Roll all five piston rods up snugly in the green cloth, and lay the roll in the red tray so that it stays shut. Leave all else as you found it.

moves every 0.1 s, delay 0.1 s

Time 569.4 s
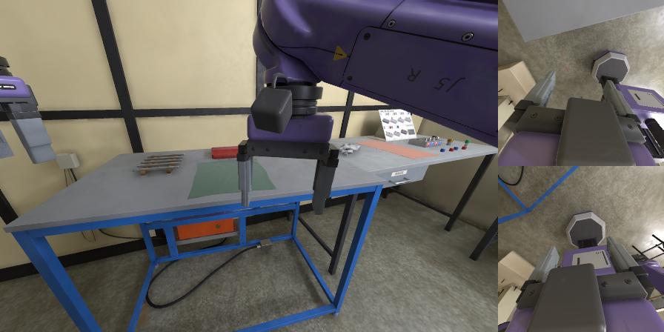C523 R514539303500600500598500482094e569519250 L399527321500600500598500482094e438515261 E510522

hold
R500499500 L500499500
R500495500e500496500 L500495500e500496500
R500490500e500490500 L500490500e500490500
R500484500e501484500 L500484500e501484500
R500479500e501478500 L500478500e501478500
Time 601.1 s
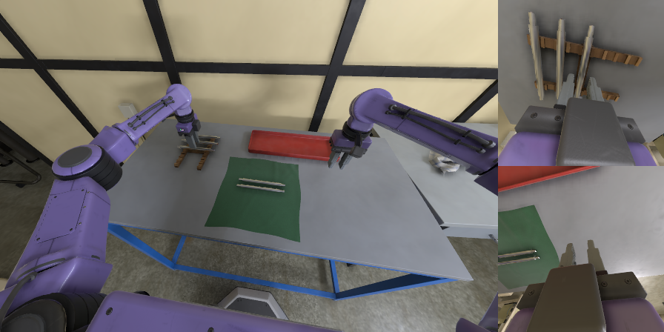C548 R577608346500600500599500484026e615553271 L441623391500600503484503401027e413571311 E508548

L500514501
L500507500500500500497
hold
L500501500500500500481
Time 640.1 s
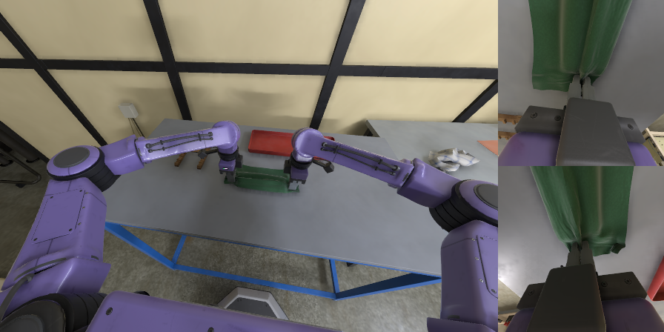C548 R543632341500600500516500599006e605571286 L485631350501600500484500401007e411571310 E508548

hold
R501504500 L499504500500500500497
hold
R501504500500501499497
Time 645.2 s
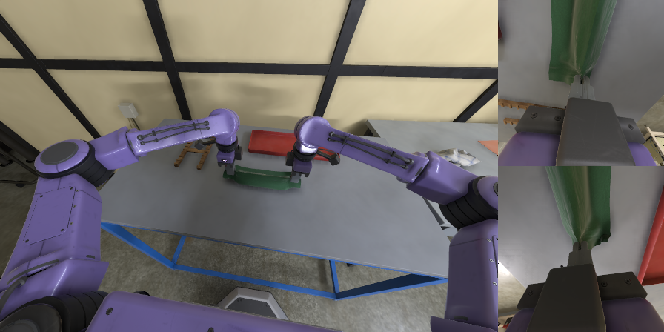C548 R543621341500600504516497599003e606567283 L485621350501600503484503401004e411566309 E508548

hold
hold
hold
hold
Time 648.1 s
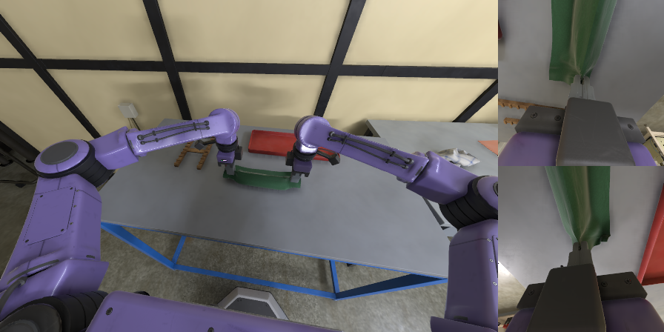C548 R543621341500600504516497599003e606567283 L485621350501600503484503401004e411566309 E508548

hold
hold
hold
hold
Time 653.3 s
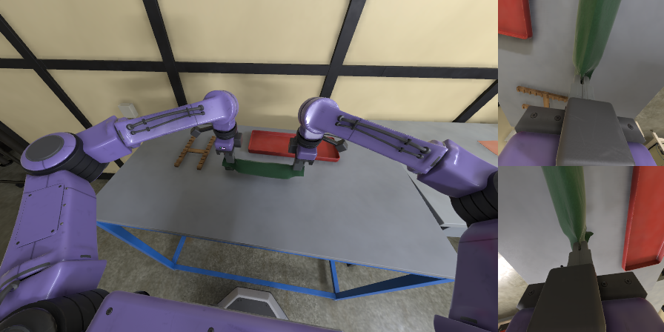C548 R543608344502599512516488598003e606561282 L486608354503599511484512402004e410561308 E508548

R525497519504500499500 L523497519504500500500
R537497528506500499500e510508494 L535497529506500500500
R548497537508500499500e511512494 L545497537508500499500
R554497542509500498500e511513494 L551497541509499499500
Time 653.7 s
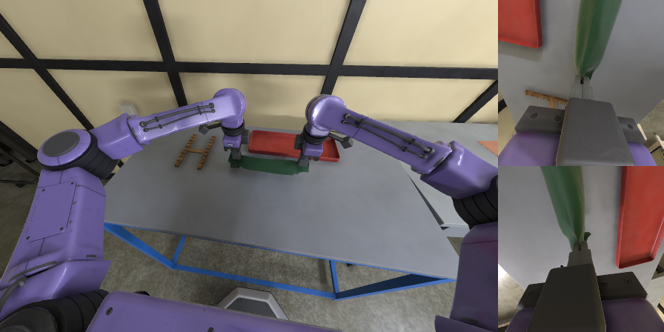C548 R550608350502599515515485598003e607561282 L493608359503599515484515402004e416560310 E508548

R555497545509500498500e507512497 L552497544510499499500
R553497545510500497500e505511498 L550497545510499499500
R544497545511501497500e500510502 L541497545511500498500
R534498544511501497500 L531498544512500498500
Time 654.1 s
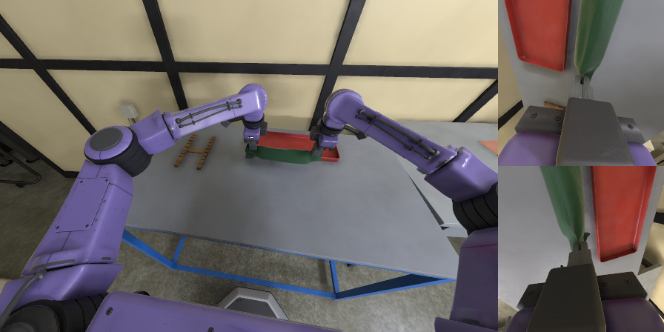C548 R565608363503597524515476596003e609565280 L508608372504597523485523404004e433562314 E508548

R524499545512501497500 L520499544513500498500
R515501544512500497500 L512501544513500498500
R510507539512500497500 L506508540512500499500e519512499
R507515533512500498500 L504516534512500499500e514514501
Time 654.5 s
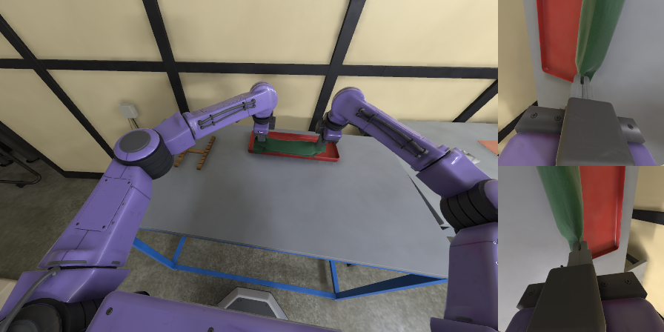C548 R572609377505594534515466593003e607568283 L515609386506594534485534407004e445564315 E508548

R507521527511500498500 L503521528511500499500e508518501
R506522525510500498500 L503523525510500499500e507515500
R506518525509500498500 L502518526509500499500e512515500
R506513527509501498500 L502514527509500499500e515511499
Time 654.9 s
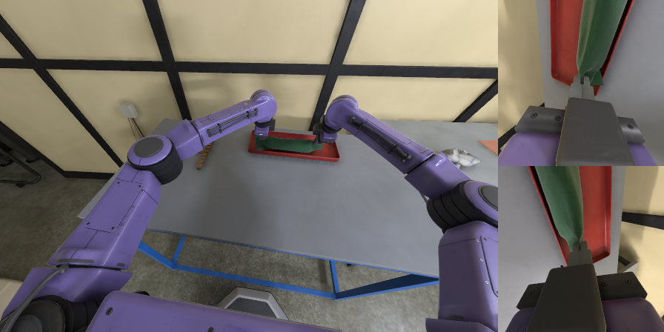C548 R574616386506590543514456589003e605572285 L517615395507590543486544411004e449568315 E508548

R506510528508501498500 L502510529509499499500e519509497
R506509526508501498500 L502509527508499499500e522509497
R505510522507500498500 L502511523507499500500
R504513517506500499500 L501513518506500500500
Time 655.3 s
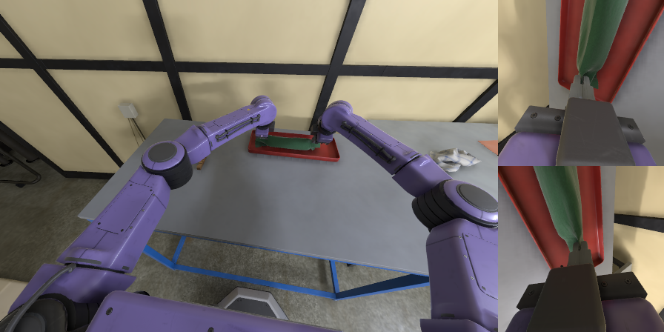C548 R576620394508586550513450585003e601575287 L518620403508586550487550415004e455572314 E508548

R503515512505500499500 L501515512505500500500
R502515506 L500515506
R500511502 L500511502
L500507500
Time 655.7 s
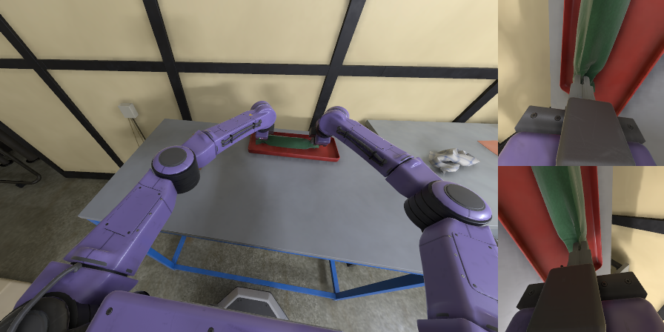C548 R576624398508584554513446583003e599577289 L518624407508584554487554417004e459575314 E508548

R500503500
hold
hold
hold
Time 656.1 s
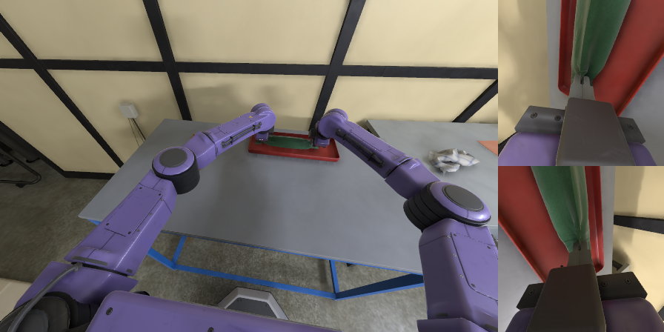C548 R577626398509584554513445583003e599578289 L518626407509584554487555417004e459576314 E508548

R500499500500500500519 L500500500500500500518
hold
hold
hold
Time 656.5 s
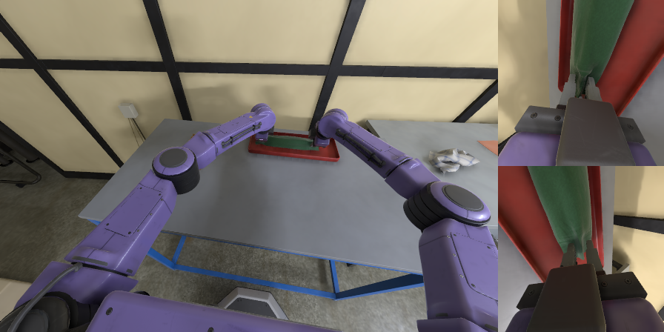C548 R577626398508584554513445583022e599578289 L518626407508584554487555417022e459576314 E508548

L500499500
R499495498e501503500 L499495498
R499490495500500500503e504498499 L499489495500500500503
R499481491e509494495 L498480491
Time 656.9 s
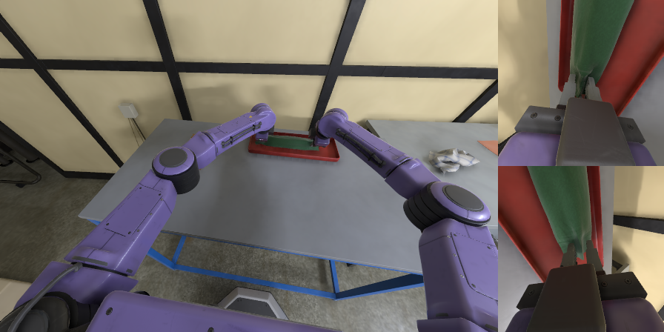C548 R576625398508584554513445583023e599578289 L518625407509584554487554417022e459575314 E508548

R499473487e512491493 L497473487500500500504
R499469482499500500500 L496468483499500500500
R499467477497500500504 L493467478497500500500
R501467468493500501500 L489467470493500501500e471481501
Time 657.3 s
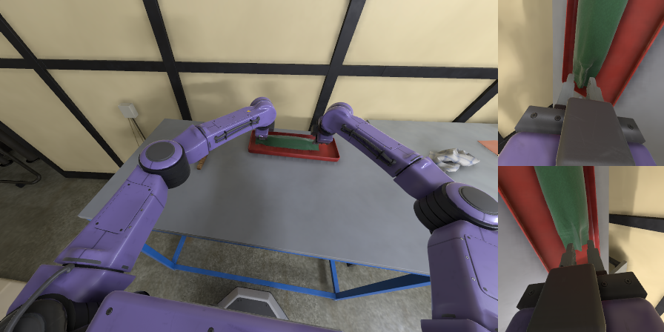C548 R576617394509584554513446583029e602576287 L518617403509584554487554417027e454572315 E508548

R503467458489500502503 L484468461489500502505e470481501
R505467449485500502500 L479467453485500503500e468480499
R507467443483500503500 L476466448483500503500e467478497
R507468443483500502500 L476468448483500503500e470479496
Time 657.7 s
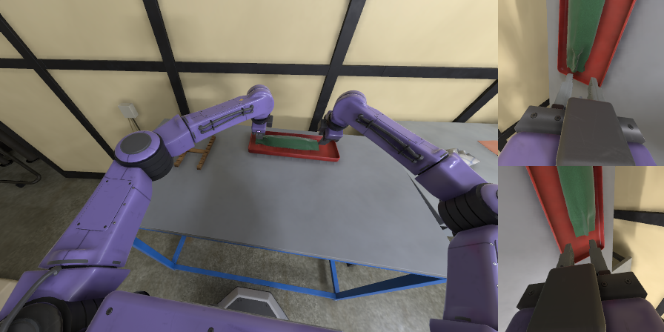C548 R577607382507589545514455588032e608571283 L513608392507589545486545412032e445565315 E508548

R506471448484500502503 L478471452485500502503
R505478459487500502500 L483478462488500502500
R504485471 L488484473491500502500
R502492483494500501500 L493491484494500501500
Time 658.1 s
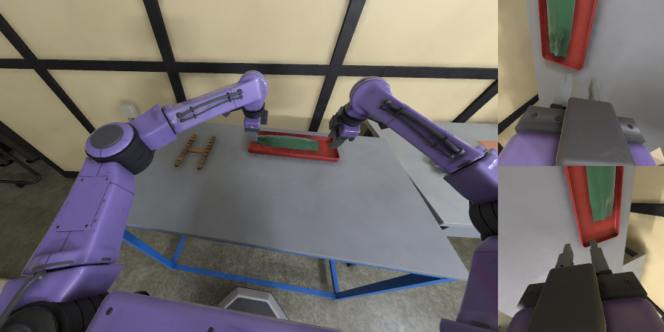C548 R579599367505595531515469594035e613565277 L506599378505595531485532406035e436559314 E508548

R501496491
hold
hold
hold
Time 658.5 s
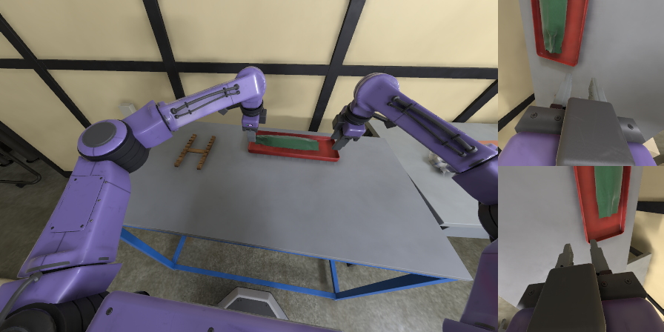C548 R579598364504596527515472595035e614563276 L505598375504596528485528405035e434557314 E508548

hold
hold
hold
hold
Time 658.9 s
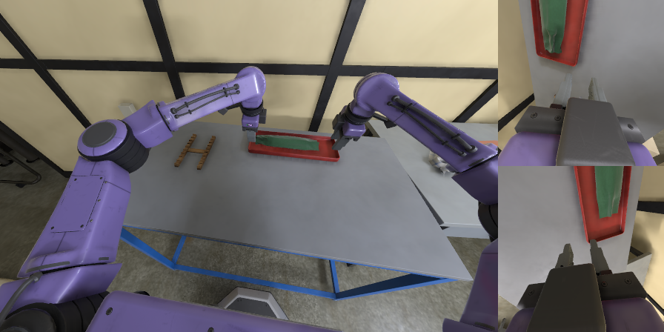C548 R579598363504596527515472595035e614563276 L505598375504596528485528405035e434557314 E508548

hold
hold
hold
hold
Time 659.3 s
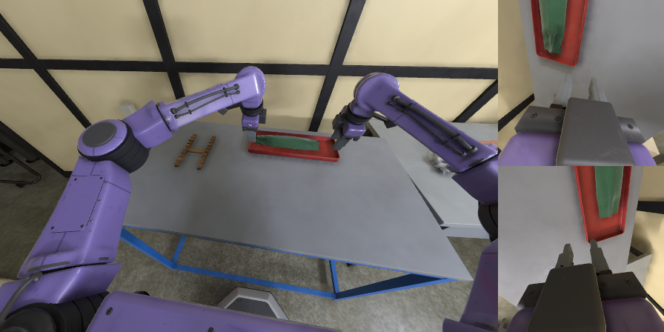C548 R579598363504596527515473595035e614563276 L505598375504596528485528405035e434557314 E508548

done
